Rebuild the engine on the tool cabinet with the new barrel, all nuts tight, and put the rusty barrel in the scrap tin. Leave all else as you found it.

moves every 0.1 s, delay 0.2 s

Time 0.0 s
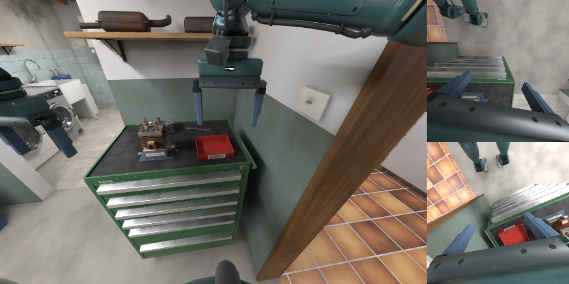C534 R506535321499600500400499508110e571494285 L400552312500600499400500508110e373506243 E504534

hold
R500497500 L500497500
R500490500e500491500 L500490500e500490500
R500482500e500482500 L500482500e500482500
R500479500e500478500 L500479500e500478500
R500481500e500480500 L500481500e499480500
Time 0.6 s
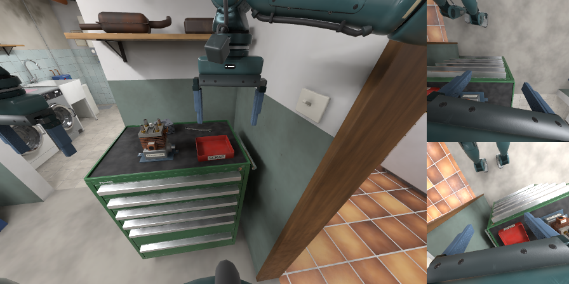C534 R506534321499600500400499508110e571495285 L400551312500600499400500508110e374507243 E504534

R500487500e501485501 L500487500e499486500
hold
hold
hold
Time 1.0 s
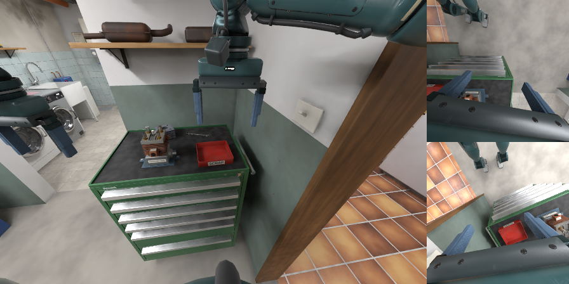C534 R506535321499600501400499508110e571495285 L400552312500600499400500508110e373506243 E504534

hold
hold
B500501501
B499505504
B498512508
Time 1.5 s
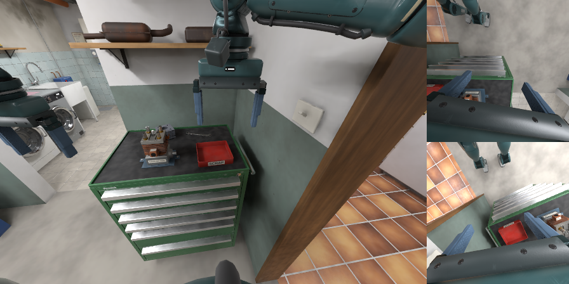C534 R506535321499600500400499508110e571494285 L400552312500600499400500508110e373506243 E504534

B496519513
B495525517
B494529521
B493532523
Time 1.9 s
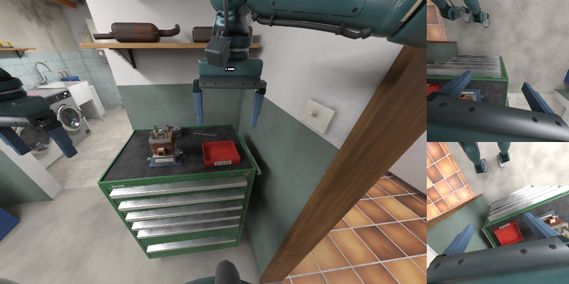C534 R506535321499600500400499508110e573494285 L400552312500600499400500508110e375506244 E504534

B493534524
B493534524
B493532523
B494528520
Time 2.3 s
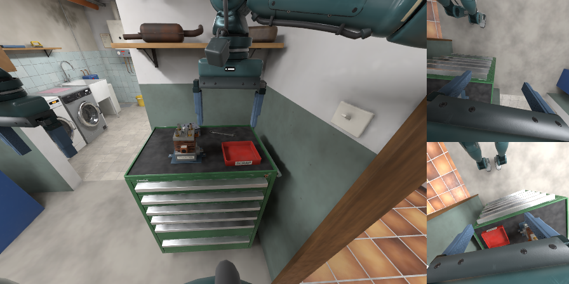C534 R506535321499600500400499508110e574494285 L400552312500600499400500508110e375506245 E504534

B495524517
B496519513
B497512508
B499505504
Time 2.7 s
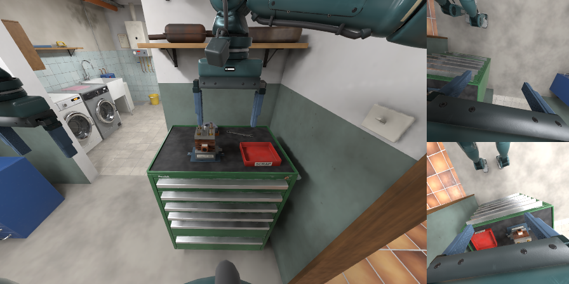C534 R506535321499600500400499508110e571494285 L401552312500600499400500508110e374506243 E504534

B505503506
B516506514
B528512526
B538519537
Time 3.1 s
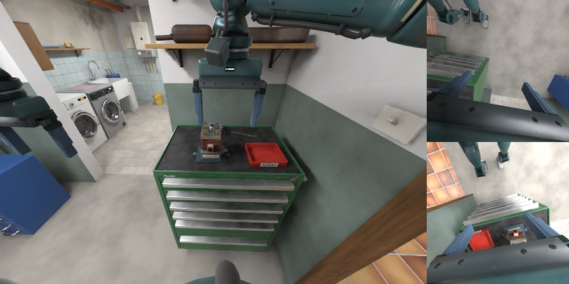C533 R506535321499600501400499508110e571494285 L400552312500600499400500508110e373506244 E504534

B546524545
B552526550
B555528554
B557529556
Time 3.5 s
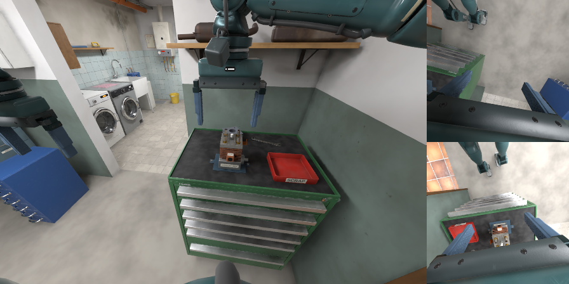C534 R506535321499600501400499508110e573494281 L400552312500600499400500508110e375506243 E504534

B555528554
B550526550
B544523544
B536518535
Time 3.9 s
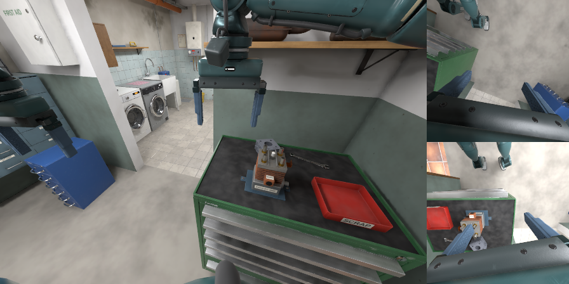C534 R506535321499600500400499508110e574494280 L401552312500600499400500508110e375506242 E504534

B526512525
B514506514
hold
hold
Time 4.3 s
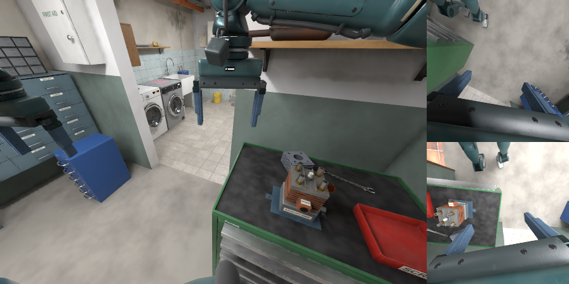C534 R506535321499600500400499508110e572494283 L401553312501600499400501508110e374506242 E504534

hold
hold
hold
hold
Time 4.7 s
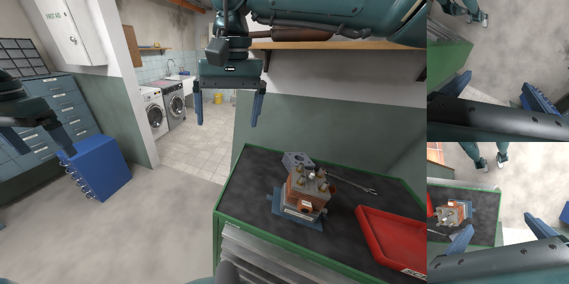C534 R506535321499600501400499508110e571494285 L400552312500600499400500508110e373506243 E504534

hold
E499500
E485502
E457507
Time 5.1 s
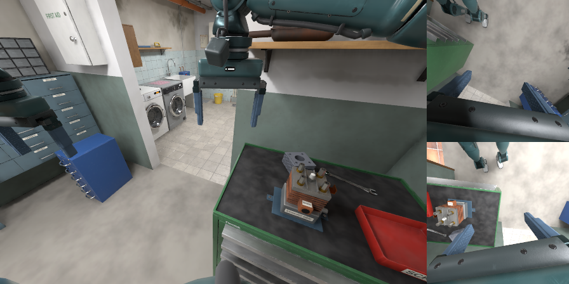C534 R506535321499600501400499508110e571494285 L400552312500600499400500508110e373506243 E504534

E422513
E391518
E372520
E369521
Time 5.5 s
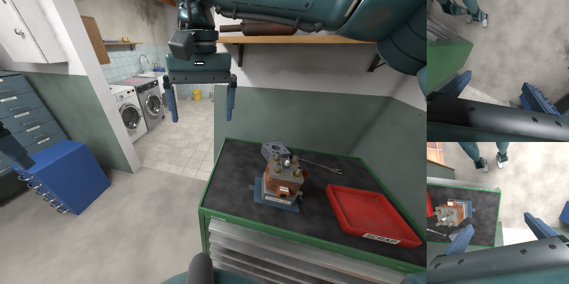C535 R487534321499600500401499488110e557493299 L385551291500600499401500488110e372505218 E493536

E382519
E409514
E446508
hold
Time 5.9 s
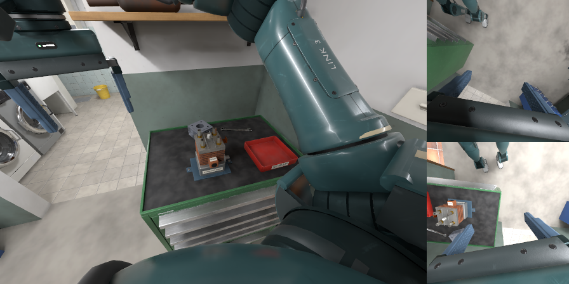C541 R436532299499600500424499435110e507491320 L367549218501600499424500435110e397503150 E459541

hold
hold
hold
hold
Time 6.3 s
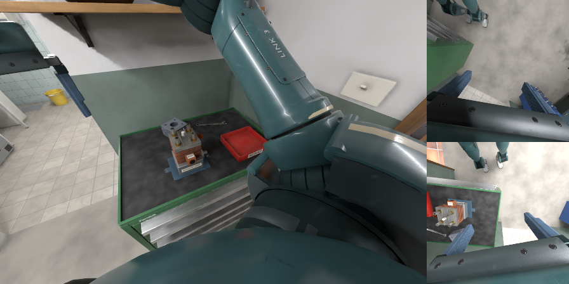C542 R429532294499600500430499428110e498491320 L368549207501600500430500428110e404503142 E454542

hold
R505503505500517500460
R510506510500535500460
R513508513501547500460e518491504
R514509514501552500460e520489502
R515509514500554500460e520490501
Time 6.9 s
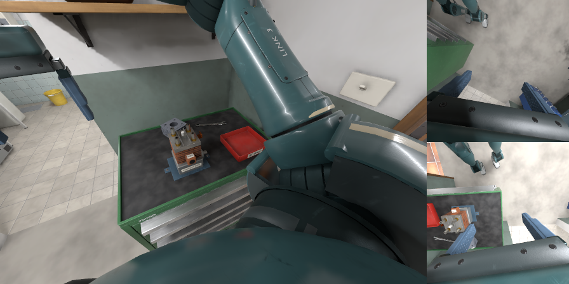C542 R431533296499600500415499448097e501490322 L368549207501600500430500428110e404503142 E454542

R515509514500554500460e520491501
R515509514501554500460e519490499
R515509514501554500461e518490498
R515509515500554500500e518490497
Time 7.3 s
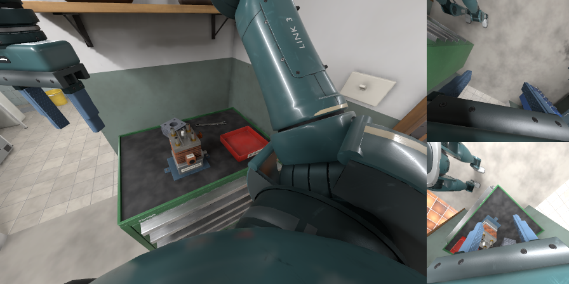C542 R438537302499600500403499524061e510486322 L368549207501600500430500428110e404503142 E454542

R514509515500554500500e517490496
R514509514501554500500e516490495
R515509514501554500500e515495499
R515509514500554500500e515504507
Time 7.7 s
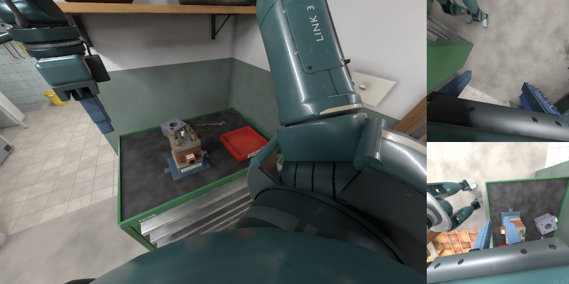C542 R444541308500600500450500587025e517481321 L368549207501600500430500428110e404503142 E454542

R515509514500554500500e515507511
R515509514501554500500e514507511
R514509514501553500500e514508511
R514509514501553500500e514512513
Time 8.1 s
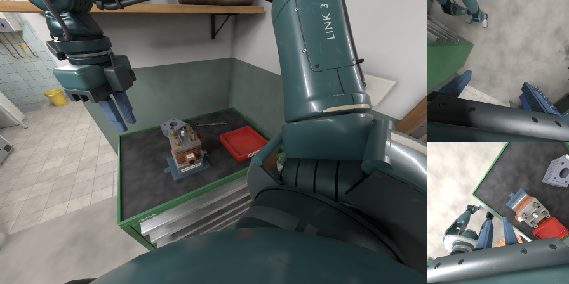C542 R450545314500600500528500596022e524482323 L368549207501600500430500428110e404503142 E454542

R515509514501554500500e514512513
R515509514500555500500e515510510
R515510514500555500500e515510509
R514509514501554500500e514512510
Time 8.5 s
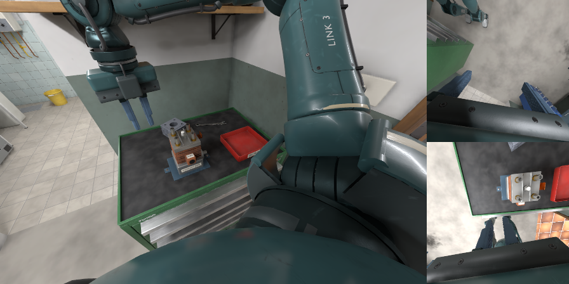C542 R457549320500600500588500547022e530486328 L368549207501600500430500428110e404503142 E454542

R514509514501554500500e514514511
R514509514501554500500e515513509
R514509514500553500500e514513508
R513508512500546500500e512508504
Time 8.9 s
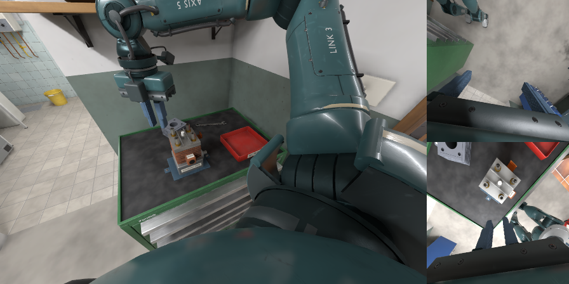C542 R463553326500600500595500468022e537491333 L368549207501600500430500428110e404503142 E454542

R510506509500536499500
R505503505501521499500
hold
R500500500500501500500
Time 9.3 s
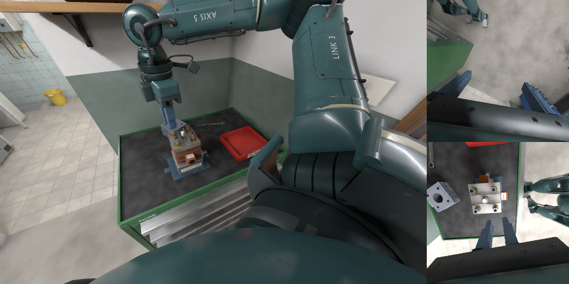C542 R468557331500600500554500416022e542494334 L368549207501600500430500428110e404503141 E454542

hold
hold
R501509502
R501518503500499501500
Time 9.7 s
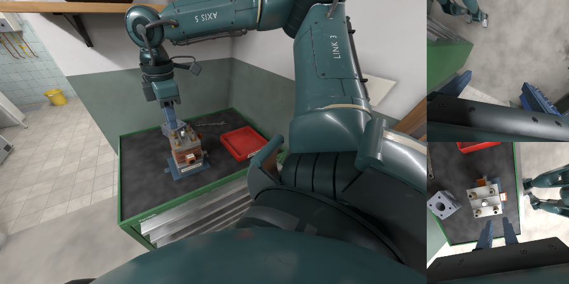C542 R469557332500600500548500412022e543494334 L368549207501600500430500428110e404503142 E454542

R501524504
R501524504500500501500
R501521502
R500517501
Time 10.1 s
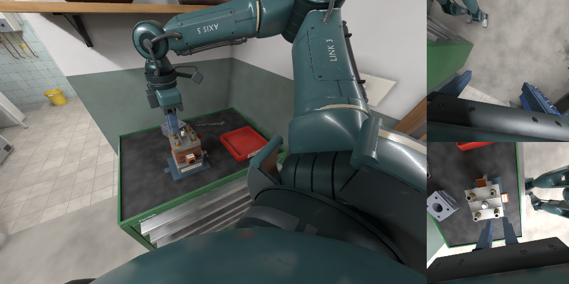C542 R469563333499600500549500413022e543497336 L368549207501600499430500428110e404503142 E454542

R500515500
R500513500
R500508500e501507504
hold
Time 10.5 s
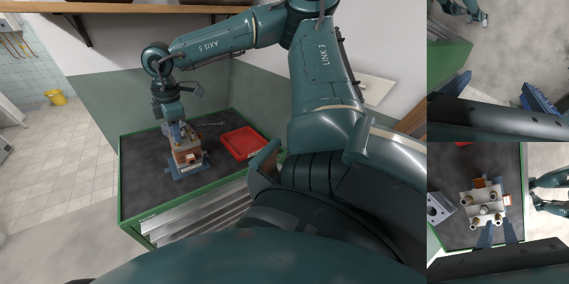C542 R469571333499600500549500413022e542500338 L368549207501600500430500428110e404503142 E454542

hold
hold
R500499500500500500478
hold
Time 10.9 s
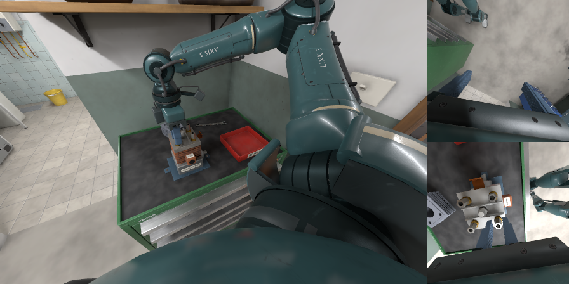C542 R469573333499600500548500413022e542502339 L368549207501600500430500428110e404503142 E454542

R500500500
hold
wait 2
R499500500500476501500
R499500500500451501500e503517508
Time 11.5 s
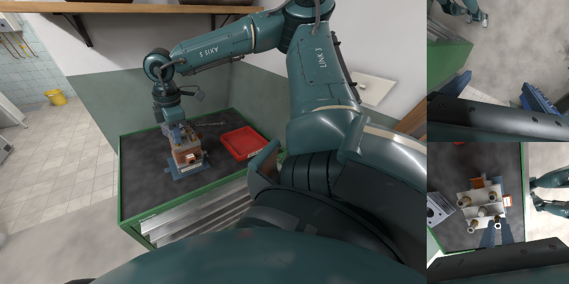C542 R469573333499600500548500413014e542502339 L368549207501600500430500428110e404503142 E454542

R500500500500442501500
R500500500500441501500
R500500500500441501500
R500500500500441501500
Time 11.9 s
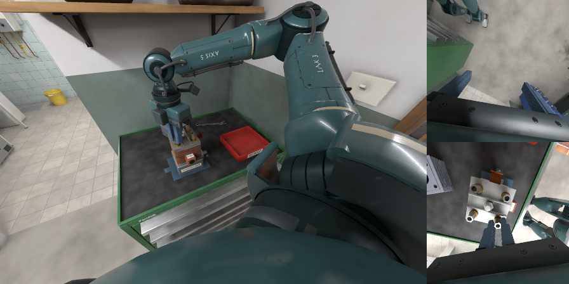C542 R469573333499600500588501452014e543506341 L368549207501600499430500428110e404503141 E454542

R500500500500441501500e501505502
R500500499500442501500
R500500500500442501500
R500500500500441501500
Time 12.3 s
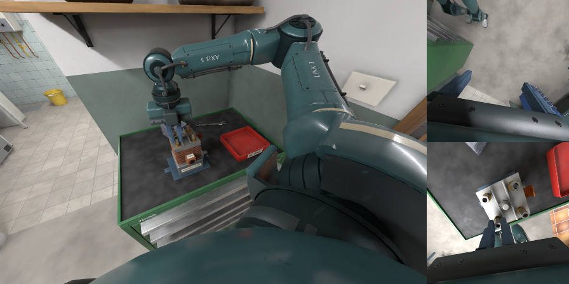C542 R469573334499600500593501537014e543510342 L368549207501600500430500428110e404503142 E454542

R500500500500441501500e502507502
R501500500500441501500
R501500500500441501500e502504501
R501500500500441501500
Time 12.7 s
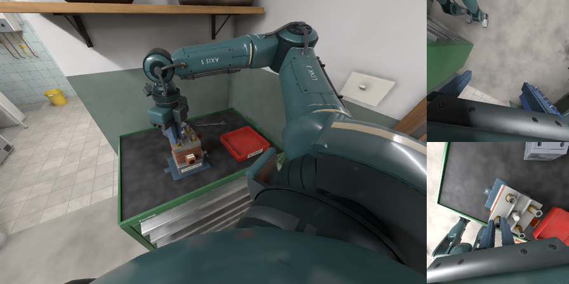C542 R469573334499600500532500595014e543513344 L368549207501600500430500428110e404503142 E454542

R501500500500441501500
R501500500500441501500
R500500501500441500500e501504501
R500500501500441500500
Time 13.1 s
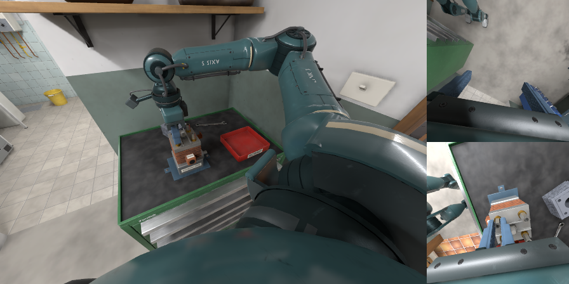C542 R469573333499600500448499585014e544516344 L368549207501600500430500428110e404503142 E454542

R500500501500441501500
R500500501500441501500e501503501
R500500501501441501500
R500500501501441501500
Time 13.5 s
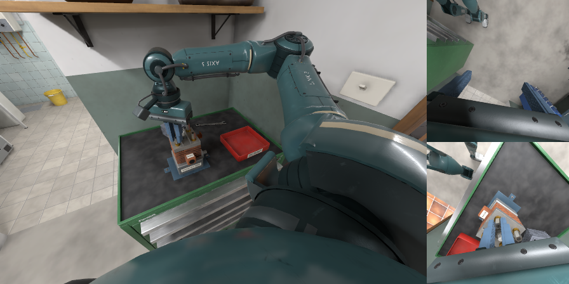C542 R469573333499600500401499514014e544518345 L368549207501600500430500428110e404503142 E454542

R499500501500441501500
R499500501500441501500e499502500
R499500501500441501500
R499500501500446501500
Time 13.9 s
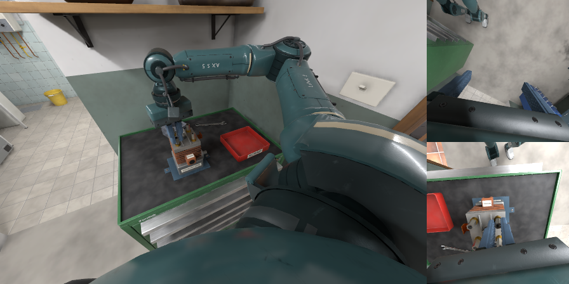C542 R469573333499600500425499433014e543520346 L368549207501600500430500428110e404503142 E454542

R499500500500466501500
R499500500500487501500
hold
hold
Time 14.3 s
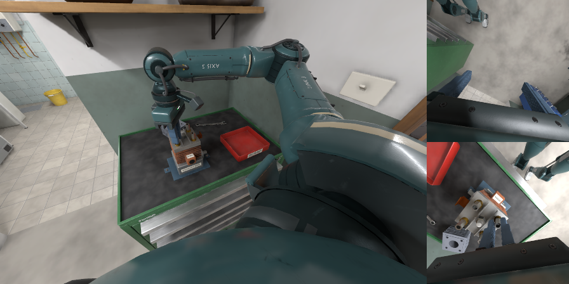C542 R469573334499600500488500401014e543521346 L368549207501600500430500428110e404503142 E454542

R499500500500525501510
R499500500500550501507e502496499
R499500500500559501500
R500500500499560500500e501493498
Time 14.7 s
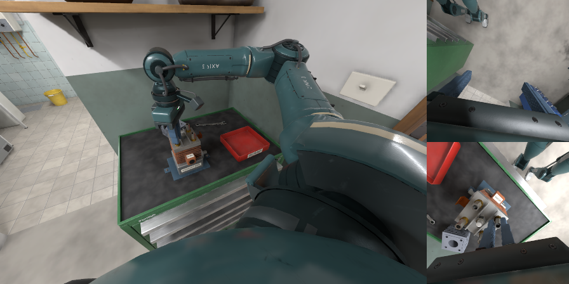C542 R469573333499600500477500403014e543521346 L368549207501600500430500428110e404503142 E454542

R500500500499560500500
R500500500500560500500
R500500500500561500500
R500500500500560500500e501495499
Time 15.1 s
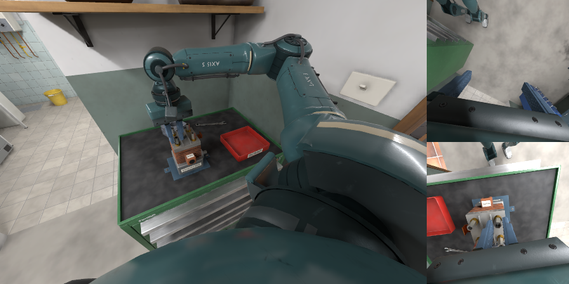C542 R469573334499600500410499456021e544518345 L368549207501600500430500428110e404503142 E454542

R500500500500560500500
R500500500500560500500e501493498
R500500500499561500500
R500500500499560500500
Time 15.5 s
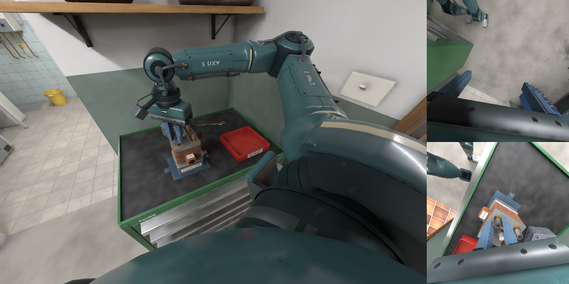C542 R469573334499600500410499543021e544517345 L368549207501600499430500428110e404503142 E454542

R500500500500560500500e501493498
R500500500500560500500
R500500500500560500500
R500500500500561500500e500493498
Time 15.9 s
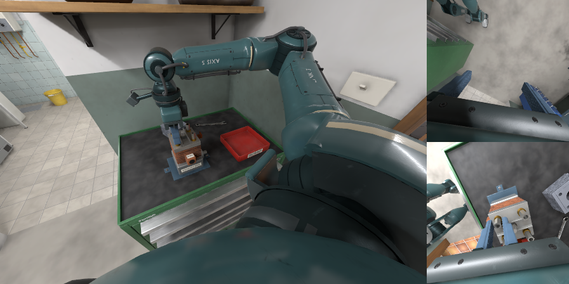C542 R469573333499600500477500597021e544514344 L368549207501600499430500428110e404503142 E454542

R500500500500561500500
R500500500499560500500
R500500500499560500500e500493497
R500500500500561500500
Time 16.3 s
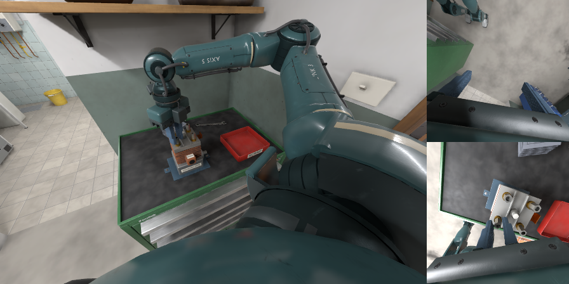C542 R469573334498600500562501579021e544512343 L368549207501600499430500428110e404503142 E454542

R500499500500560499500
R501500500499552500489e499492497
R500500500500511500500
R500500500501466500500
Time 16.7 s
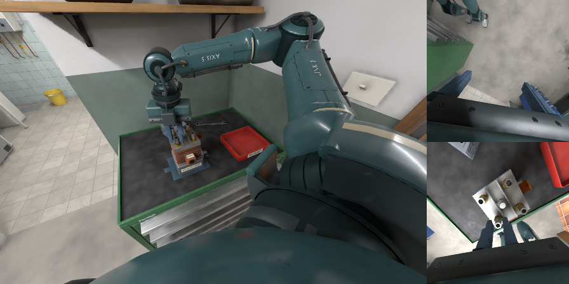C542 R469573333499600500600501501021e543509342 L368549207501600500430500428110e404503142 E454542

R500500500500444500496
R500500500500440500500
R500500500500440500496e501505502
R500500500500439500500
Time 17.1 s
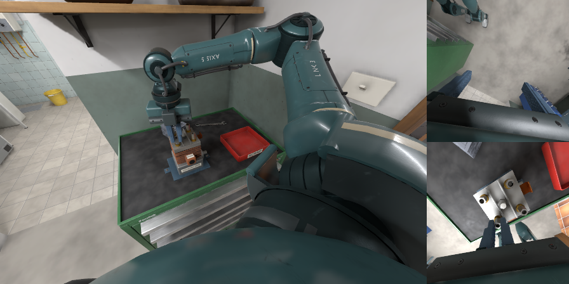C542 R469573333499600500596501527012e544510342 L368549207501600499430500428110e404503141 E454542

R500500500500439501500
R500500500500440501500e502507502
R500500500501440501500
R500500500501440501500
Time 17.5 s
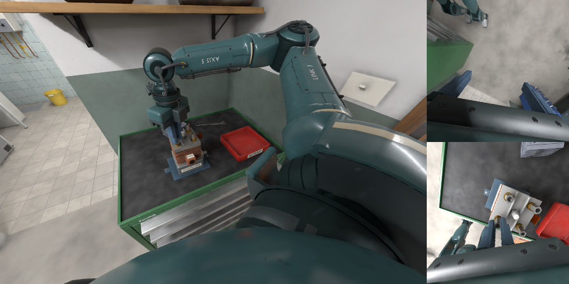C542 R469573334499600500539501592012e544513344 L368549207501600500430500428110e404503142 E454542

R500500500500440500500e500503501
R500500500500440500500
R500500500500440500500
R500500500500440500500
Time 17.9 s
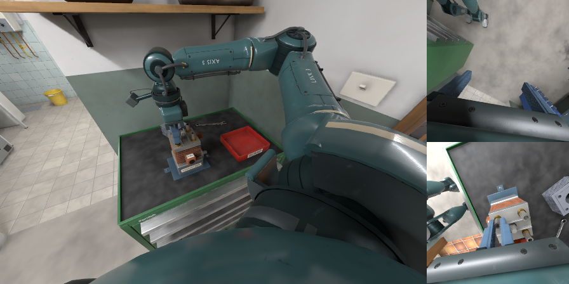C542 R469573333499600500453499588012e544515344 L368549207501600500430500428110e404503142 E454542

R500500501500440501500e501503501
R500500501501439501500
R500500501501439501500
R500500501501440500500
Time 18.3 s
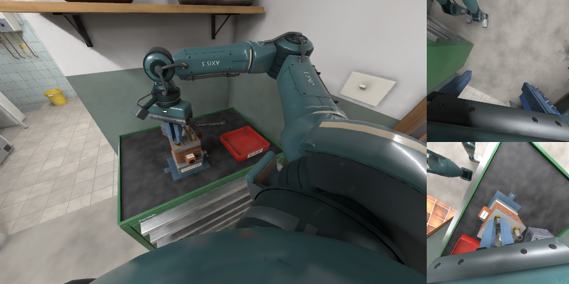C542 R469573333499600500402499519012e544518345 L368549207501600500430500428110e404503142 E454542

R500500500501440500500e500504501
R499500500501440501500
R499500500500439501500e500502500
R499500500500444500500
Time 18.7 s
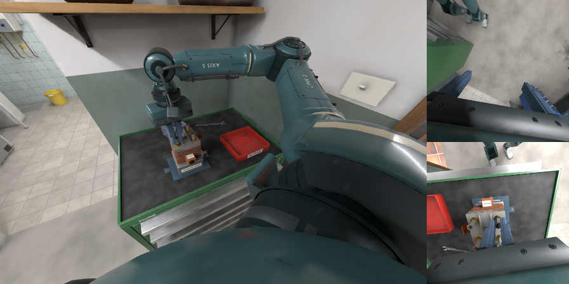C542 R469573333499600500424499435012e544520345 L368549207501600500430500428110e404503142 E454542

R499500500500465500500
R499500500500487501500
hold
hold
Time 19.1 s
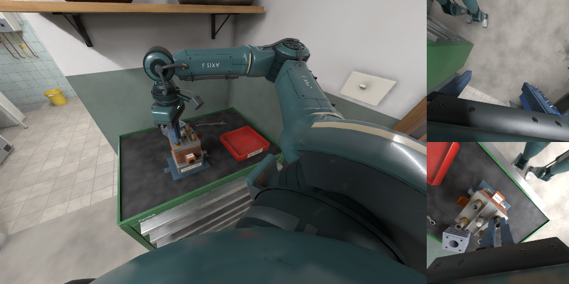C542 R469572333499600500488500401012e543521346 L368548207501600500430500428110e404503142 E454542

R499500500500525500510
R499500500500550500508e501495499
R499500500500560500500
R500500500500560500500
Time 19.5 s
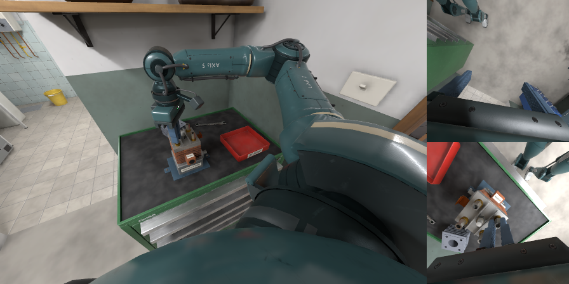C542 R469572333499600500477500403014e543521346 L368548207501600500430500428110e404503142 E454542

R501500500500560500500e502495499
R501500500500560500500
R500500500499560500500
R500500500499560500500e500494498
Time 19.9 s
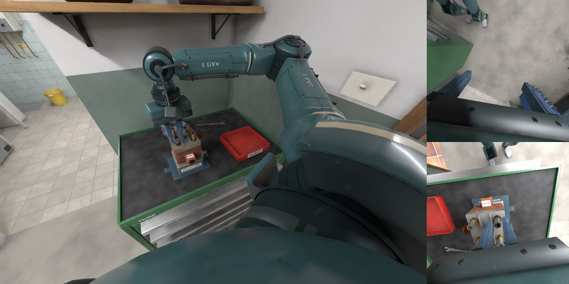C542 R469573334499600500410499456020e543519345 L368549207501600499430500428110e404503142 E454542

R500500500500561500500
R500500500500560500500
R500500500500560500500
R500500500500561500500e501493498
